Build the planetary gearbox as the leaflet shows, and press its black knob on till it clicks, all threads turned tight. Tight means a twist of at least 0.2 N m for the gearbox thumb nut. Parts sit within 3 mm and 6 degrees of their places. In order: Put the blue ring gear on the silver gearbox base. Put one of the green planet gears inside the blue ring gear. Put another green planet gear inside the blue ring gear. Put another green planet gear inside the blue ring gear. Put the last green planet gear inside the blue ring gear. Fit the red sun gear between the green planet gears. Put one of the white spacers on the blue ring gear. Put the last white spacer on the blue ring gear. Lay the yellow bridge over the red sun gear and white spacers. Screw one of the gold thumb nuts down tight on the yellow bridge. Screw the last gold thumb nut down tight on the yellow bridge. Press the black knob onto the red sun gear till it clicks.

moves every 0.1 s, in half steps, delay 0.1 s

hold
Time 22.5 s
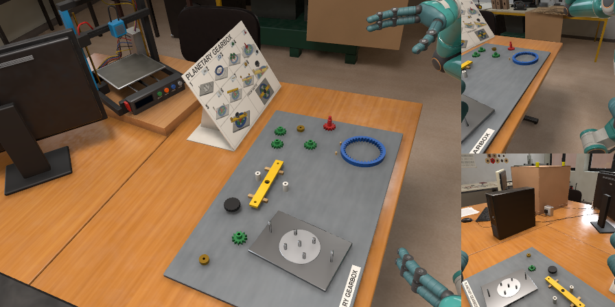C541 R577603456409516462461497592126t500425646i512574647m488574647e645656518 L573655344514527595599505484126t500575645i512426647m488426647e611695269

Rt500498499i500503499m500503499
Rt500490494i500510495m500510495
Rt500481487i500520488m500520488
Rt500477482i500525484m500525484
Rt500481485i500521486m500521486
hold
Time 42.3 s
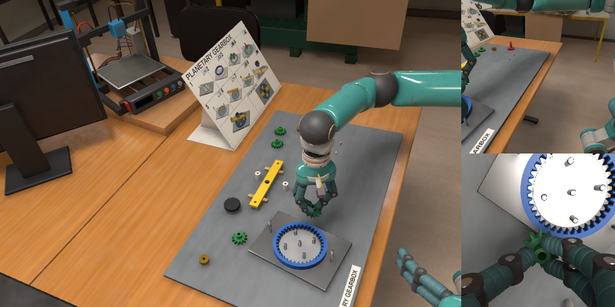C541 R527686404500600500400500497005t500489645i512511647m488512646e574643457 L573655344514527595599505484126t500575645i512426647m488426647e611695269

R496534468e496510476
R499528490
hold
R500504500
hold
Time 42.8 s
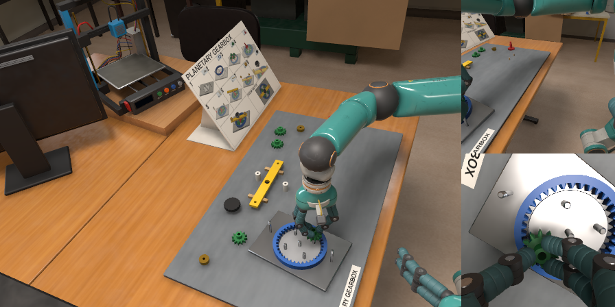C541 R526692397500600500400500498005t500489645i512511647m488512646e573645454 L573655344514527595599505484126t500575645i512426647m488426647e611695269

hold
R500500500499506502500
R502504499499512502500
R502506499497516505500
R502506499497518505500
R502508501497514503500
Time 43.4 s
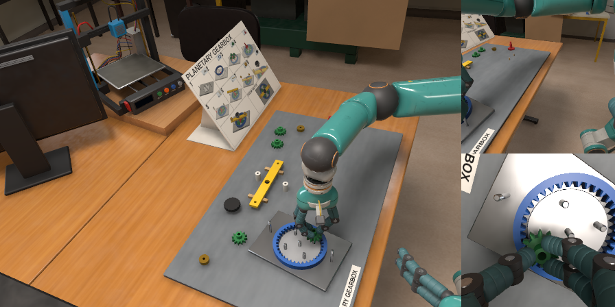C541 R526693397497600498400497507005t500489645i512511647m488512646e574646455 L573655344514527595599505484126t500575645i512426647m488426647e611695269

R502510501
R500510500
R499510498
R500512500
R500512500
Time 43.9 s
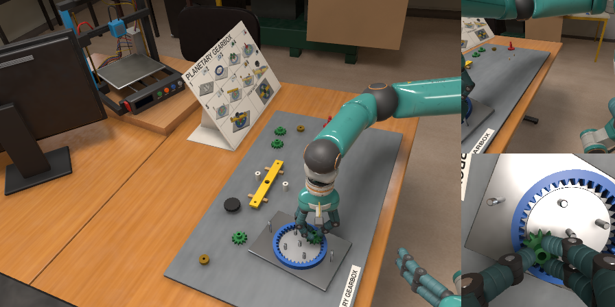C541 R526695397496600498401497511005t500489645i512511647m488512646e574648456 L573655344514527595599505484126t500575645i512426647m488426647e611695269

R500510500
R500510500
R500512500
R500512500
R500508500
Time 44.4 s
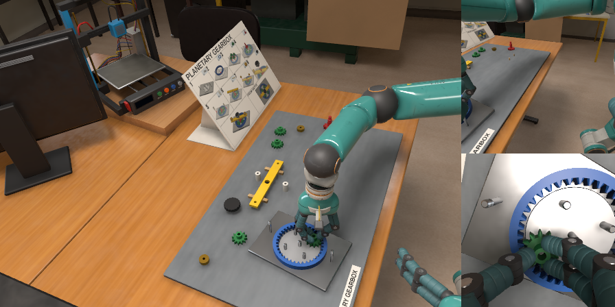C541 R526699397496600498401497511005t500489645i512511647m488512646e574650456 L573655344514527595599505484126t500575645i512426647m488426647e611695269

R500504500
hold
Ri500493497
Rt500507497m500495498
Rt500503499i500496499m500497499
Rt500500501i500501500m500500501
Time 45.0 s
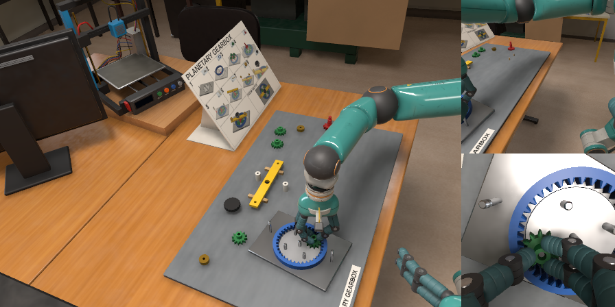C541 R526699397496600498401497511005t500489645i512511646m488512646e574650456 L573655344514527595599505484126t500575645i512426647m488426647e611695269

Rt500498500i500502500m500502500
R500502500t500497500i500503500m500503500
R500500500t500495500i500504500m500504499
R500498500t500490500i500508500m500508500
R500486500t500489500
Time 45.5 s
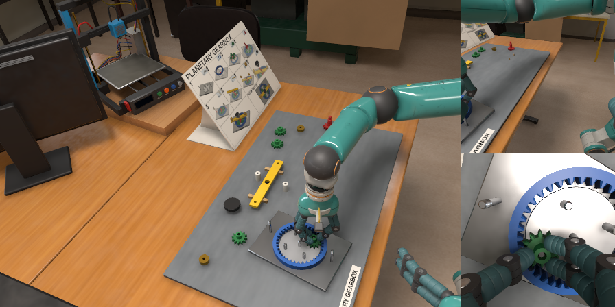C541 R526699397496600498401497511010t500487645i512514647m488515646e574650456 L573655344514527595599505484126t500575645i512426647m488426647e611695269

R500468500i500505500m500504501
R501450512t500498500i500502500m500501500
R503440534
R504448561503498505500
R509472587509496510500e521478571
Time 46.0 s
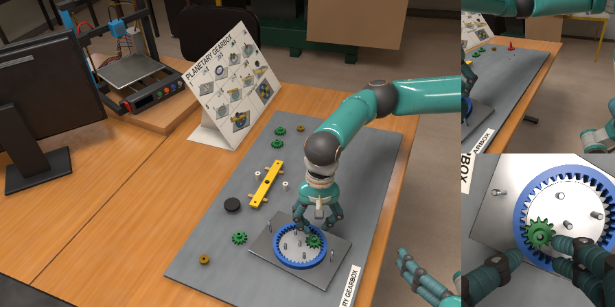C541 R527688402496600498401496511025t500478645i512520647m488520647e575644462 L573655344514527595599505484126t500575645i512426647m488426647e611695269

R511490601511494511500e531484583
R510498605511494511500
R510500605511496511500
R510500607509496510500
R510500607509496510500
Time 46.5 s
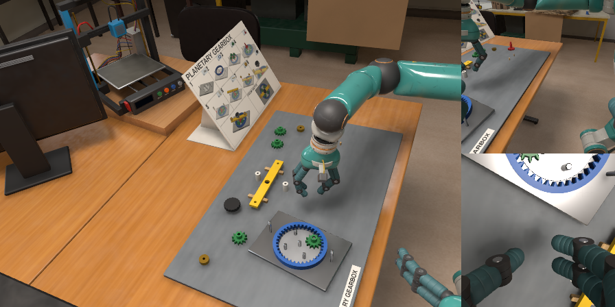C541 R529686429485599507401484506025t500479645i512520647m488520646e586642484 L573655344514527595599505484126t500575645i512426647m488426647e611695269

R510502607509496510500
R510500605509496510500e559484567
R510500605509496510500e562480562
R510500607509496510500e565482557
R510500607509496510500e565482551
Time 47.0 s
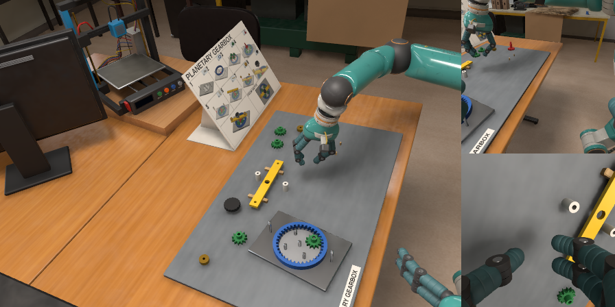C541 R532686455476596513403476501025t500479645i512520647m488520646e599639499 L573655344514527595599505484126t500575645i512426647m488426647e611695269

R510500605509498510500e569482548
R510502605509498512500e569478541
R510504605511496511500
R510508605511496511500
R509520597506496509500
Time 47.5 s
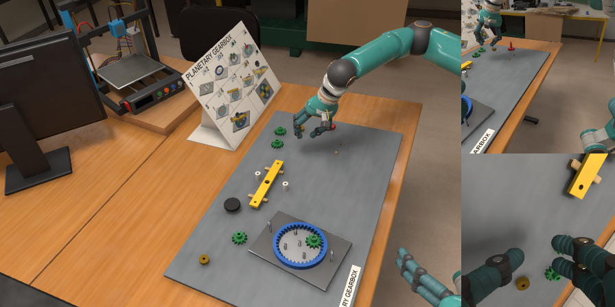C541 R534686483466592520406466495025t500479645i512520647m488520646e617634511 L573655344514527595599506484126t500575645i512426647m488426647e611695269

R506526585503498503500
R506528567
R504526545
R503518526
hold
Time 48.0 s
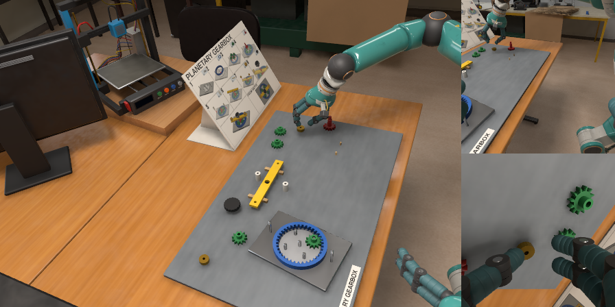C541 R536693504463590523407463492025t500479645i512520647m488520646e628631515 L573655345514527595599505484126t500575645i512426647m488426647e611695269

hold
hold
B501502499
B506507497
B512514494
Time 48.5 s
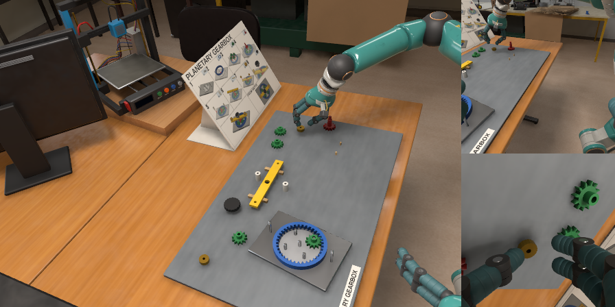C541 R536693505463590523407463493025t500479645i512520647m488520646e628631514 L573654344514527595599506484126t500575645i512426647m488426647e610695268

B518521491
B523526489
B527530487
B529533485
B530534485
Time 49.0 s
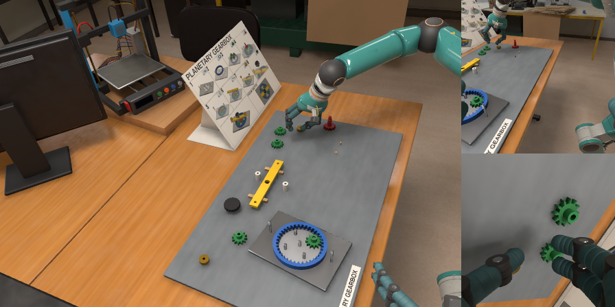C541 R527693498464590524407463497025t500479645i512520647m488520646e620631503 L557655336518527595598505480126t500575645i512426647m488426647e591695258

B528532486
B526529487
B522525489
B517519491
B511513494
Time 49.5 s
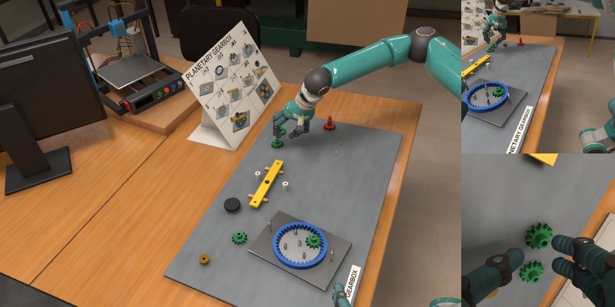C541 R518693490465590526407464501025t500479645i512520647m488520646e611631492 L540655327523527594597505475126t500575645i512426647m488426647e571695249

hold
hold
hold
hold
hold
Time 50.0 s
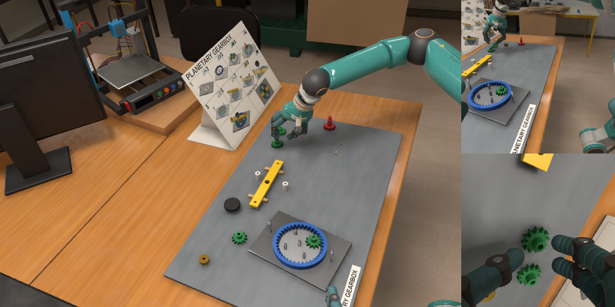C541 R518693490465590526407463501025t500479645i512520647m488520646e610631491 L539655327523527594597505475126t500575645i512426647m488426647e570695248

hold
hold
R497502505497500495500
R494506510491500488500
R489510513487500483500
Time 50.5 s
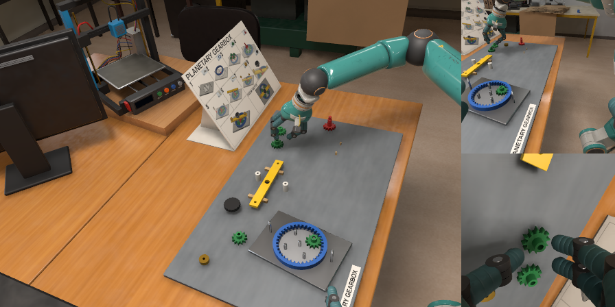C541 R517694491469592523406467502025t500479645i512520647m488520646e608632491 L539655327523527594597505475126t500575645i512426647m488426647e570695248

R488514518484500477500
R487516520480500472500
R487516520478500471500
R488514518481500474500
R491514513484500477500
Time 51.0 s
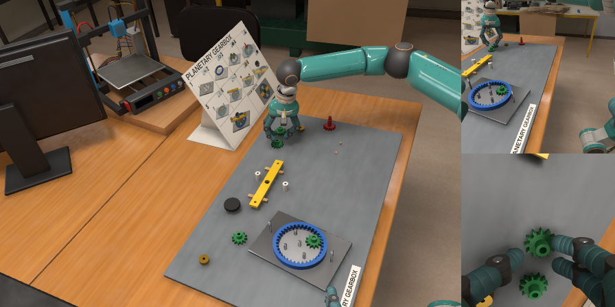C541 R514698496491599506401491506025t500479645i512520647m488520646e594639486 L539655327523527594597505475126t500575645i512426647m488426647e570695248

R492512510490500484500
R494514510493500489500
R498518507
R499522504
R499516504
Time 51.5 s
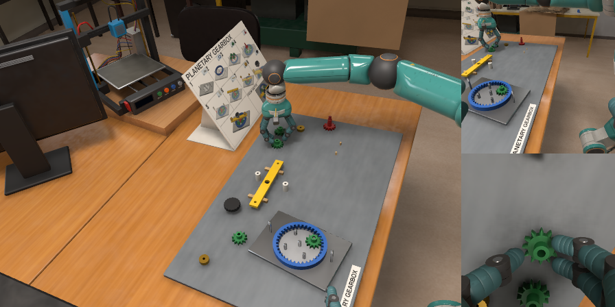C541 R513702497500600500400500506025t500479645i512520647m488520646e586642482 L539655327523527594597505475126t500575645i512426647m488426647e570695248

hold
R500500500
hold
Rt500504500i500495500m500496500
R500498500t500505500i500494500m500495500
hold
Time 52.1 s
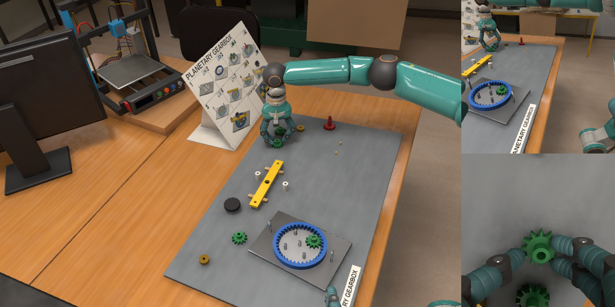C541 R513703498500600500400500506019t500481645i512517647m488518646e586643482 L539655327523527594597505475126t500575645i512426647m488426647e570695248

Rt500505500i500494500m500495500
Rt500505500i500494500m500495500
Rt500505500i500494500m500495500
Rt500505500i500494499m500495500
Rt500500501i500498499m500495500
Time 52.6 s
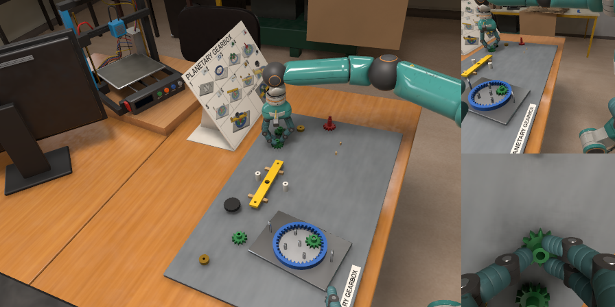C541 R513702498500600500400500506007t500487646i512511647m488512647e586643482 L539655327523527594597505475126t500575645i512426647m488426647e570695248

Rt500501499i500498499m500499499
Rt500505497i500496498m500498498
Rt500509496i500493498m500496498
Rt500507497i500495498
R499496498i500495498
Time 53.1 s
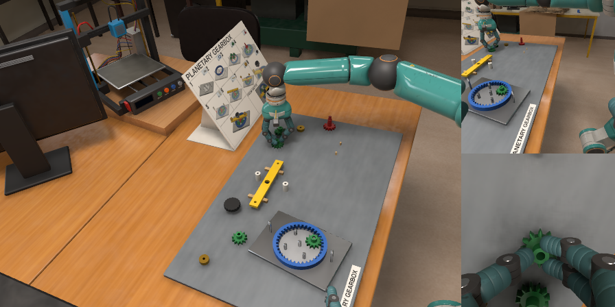C541 R513702498500600500400500506005t500488645i512510647m488511646e586643482 L539655327523527594597505475126t500575645i512426647m488426647e570695248

R500480500
R499458498i500494498
R499434488t500506498
R501422473500498500500
R501436442500490500500m500495498
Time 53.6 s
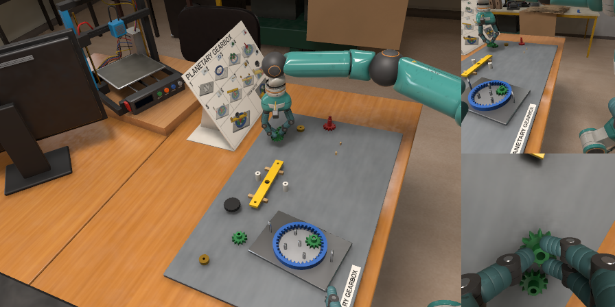C541 R513690495500600500400500506005t500488645i512509647m488511646e587638483 L539655327523527594597505475126t500575645i512426647m488426647e570695248

R504462414500482500500e505480505
R504486398500478500500t500507497e505490503
R504496391500480500500e498498499
R503500389499480498500t500508497i500493497m500494498
R503500389499480498500
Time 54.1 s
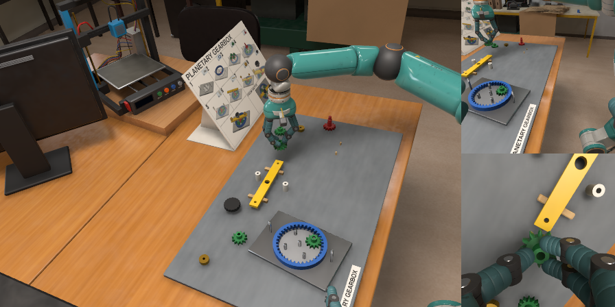C541 R514685468500600501401500488005t500488645i512509647m488511646e587635483 L539655327523527594597505475126t500575645i512426647m488426647e570695248

R503500389498480501500
R503500389498480501500
R503500389499480498500
R503500389499480498500
R503500389498480501500e458504468
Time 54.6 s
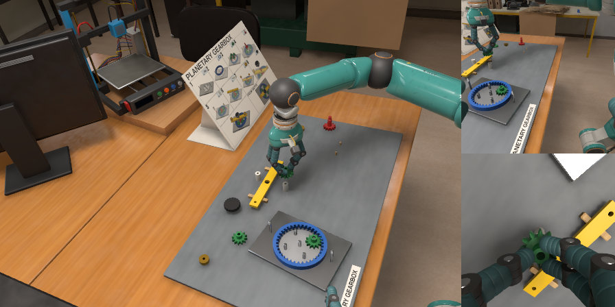C541 R515685438500600501405500470005t500488645i512509647m488510646e577639477 L539655327523527594597505475126t500575645i512426647m488426647e570695248

R504500391498480501500
R504500391500478500500
R502504392500478500500
R502514406498482501500
R503524427498488501500
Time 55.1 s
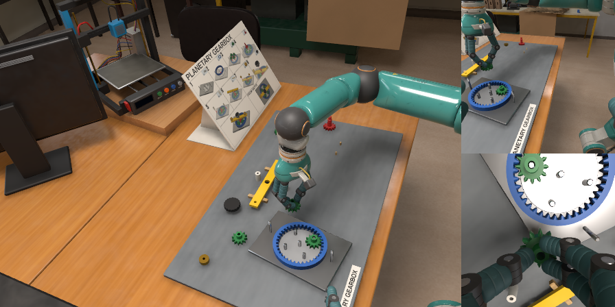C541 R516686410500600500412500452004t500488645i512509647m488510646e565641465 L539655327523527594597505475126t500575645i512426647m488426647e570696248

R503532456
R500532484500498500500
R499522496
R500508500
hold
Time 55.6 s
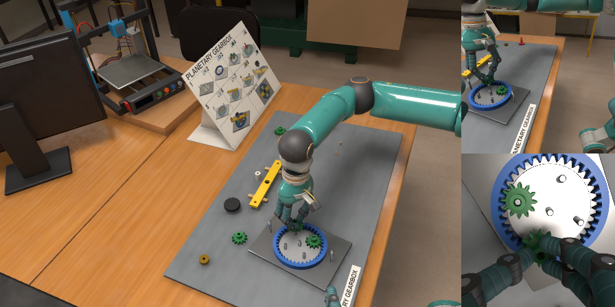C541 R516692404500600500413500450004t500488645i512509647m488510646e563645461 L539655327523527594597505475126t500575645i512426647m488426647e570696248

hold
hold
R500504500497500503500
R502510501495500505500
R502512501
R500510500
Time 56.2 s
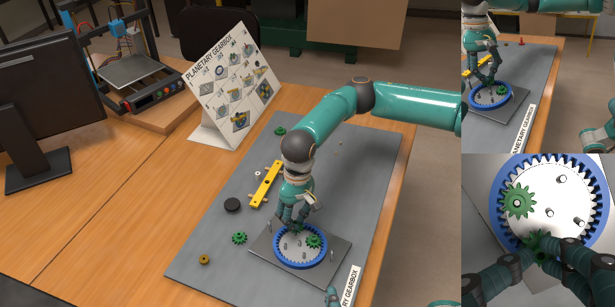C541 R516694405497600498413496450004t500488645i512509647m488510646e564646463 L539655327523527594597505475126t500575645i512426647m488426647e570696248

R500512500
R500512500
R500510500
R500510500
R500512500
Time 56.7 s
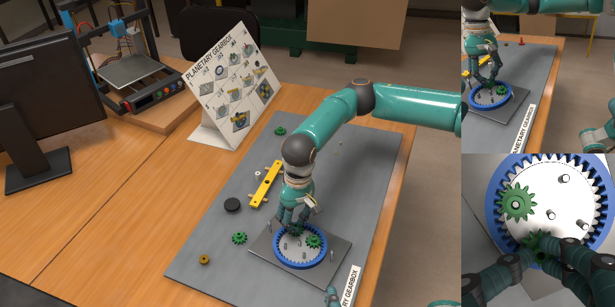C541 R516697405497600498413497450004t500488645i512509647m488510646e564647463 L539655327523527594597505475126t500575645i512426647m488426647e570696248

R500512500
R500510500
R500510500
R500508500
hold
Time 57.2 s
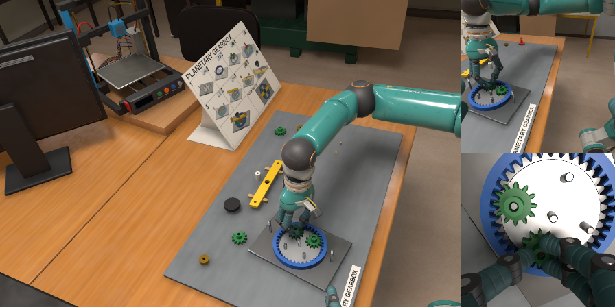C541 R516699405497600498413497450004t500488645i512509647m488510646e565649463 L539655327523527594597505475126t500575645i512426647m488426647e570696248

hold
Rt500505498i500496498m500496498
R500500500498498501500t500501500i500499500m500499500
Rt500499500i500501500m500501500
Rt500498500i500502500m500503500
R500498500t500496500i500504500m500504500
R500492500t500494500i500507500m500506500
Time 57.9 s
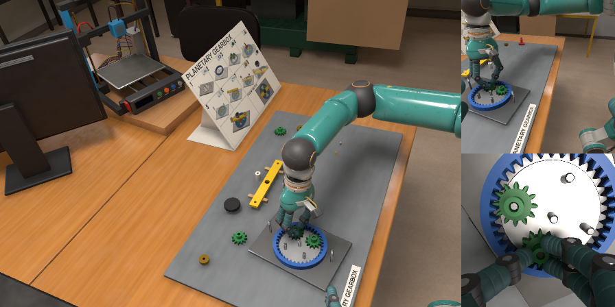C541 R516699405497600497414496449008t500486645i512511647m488512646e565649463 L539655327523527594597505475126t500575645i512426647m488426647e570696248

R500476500t500493500i500510500m500508500e498480501
R498462501i500507500m500506500
R487448499501500504500
R477444498500500508500m500501500
R470458496501500518500
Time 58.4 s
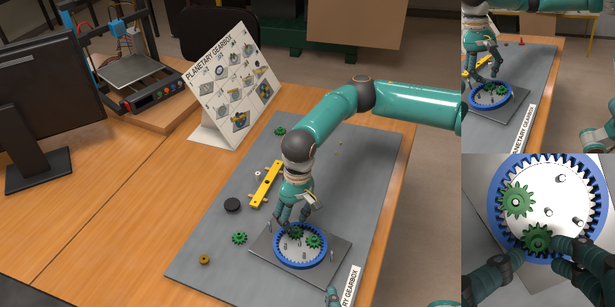C541 R514690404495600497414494449024t500479646i512520647m488520647e564643463 L539655327523527594597505475126t500575645i512426647m488426647e570695248

R468480496501502529500
R464492495499502535500
R460498496500502537500
R460504496500502537500
R460508496499502533500
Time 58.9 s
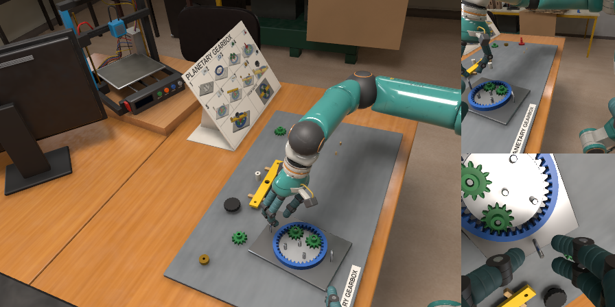C541 R504686403467594498418471450024t500479645i512520647m488520647e566643465 L539655327523527594597505475126t500575645i512426647m488426647e570695248

R449512495499502521500
R440518493
R447518494501500502500
R465514495
R483506498
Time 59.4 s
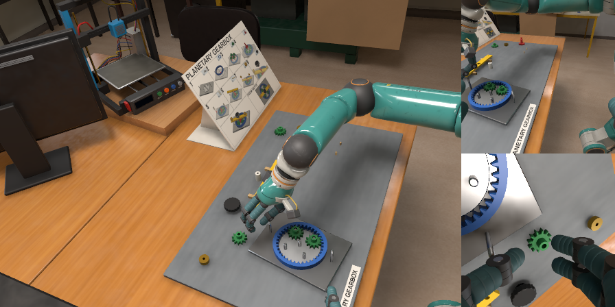C541 R490690402456590498422461451024t500479645i512520647m488520647e562647460 L539655327523527594597505475126t500575645i512426647m488426647e570695248

hold
R500500500
hold
hold
R495504503500500494500
R489510505500500485500
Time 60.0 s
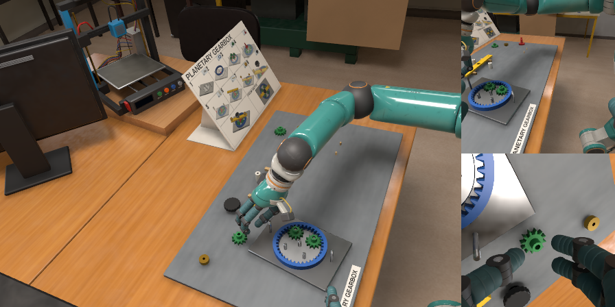C541 R489690402456590498422461451024t500479645i512520647m488520647e562647460 L539655327523527594597505475126t500575645i512426647m488426647e570695248

R481516507500500477500
R475518509502500470500
R474522511501500467500
R474524511501500465500
R478522510501500467500
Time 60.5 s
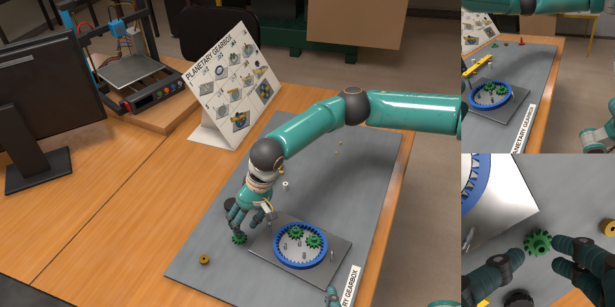C541 R484694404476597499415479451024t500479645i512520647m488520647e556646451 L539655327523527594597505475126t500575645i512426647m488426647e570695248

R481518507502500470500
R485516506503500479500
R489518505501500487500
R493520506
R497524503
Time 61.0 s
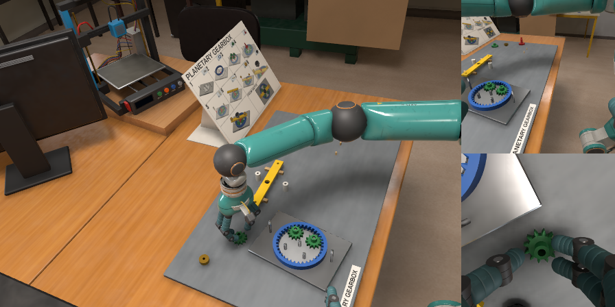C541 R480700406500600500413500451024t500479645i512520647m488520647e549645434 L539655327523527594597505475126t500575645i512426647m488426647e570695248

R499516502
hold
hold
hold
R498500501t500505500i500494500m500495500
R498498501
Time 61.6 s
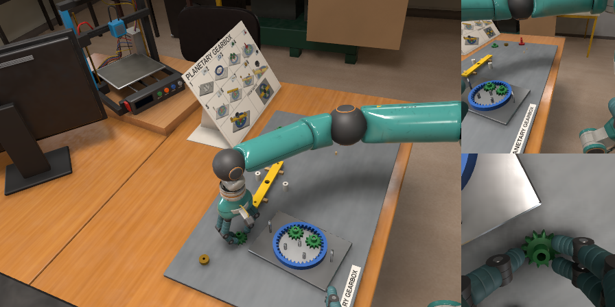C541 R480703407500600500413500451023t500480645i512520647m488519647e549646434 L539655327523527594597505475126t500575645i512426647m488426647e570695248

R498498501t500505500i500494500m500495500
Rt500505500i500494500m500495500
Rt500505500i500494500m500495500
Rt500505500i500494500m500495500
Rt500505500i500494499m500495500
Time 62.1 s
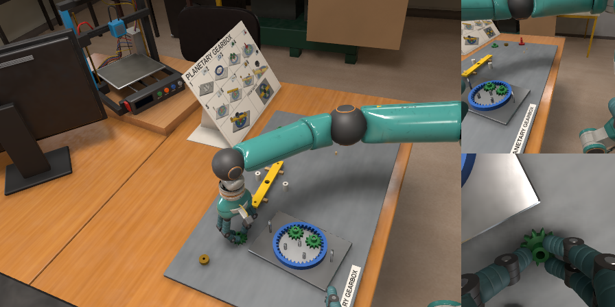C541 R480702407500600500413500451008t500487646i512511647m488512647e549646434 L539655327523527594597505475126t500575645i512426647m488426647e570695248

Rt500500499i500499499m500495500
Rt500502499i500497499m500499500
Rt500506498i500495498m500497499
Rt500510496i500492497m500496497
R500498500t500508497i500494498m500496498
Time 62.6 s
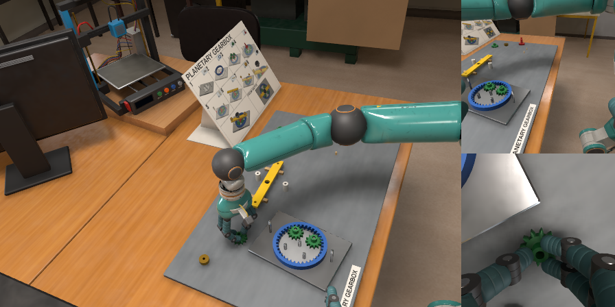C541 R480702407500600500413500451005t500488646i512510647m488510647e549646434 L539655327523527594597505475126t500575645i512426647m488426647e570695248

R500482500
R502460499
R507438496i500493497e501464510
R519426493e503460520
R546436479500494500500e510474539
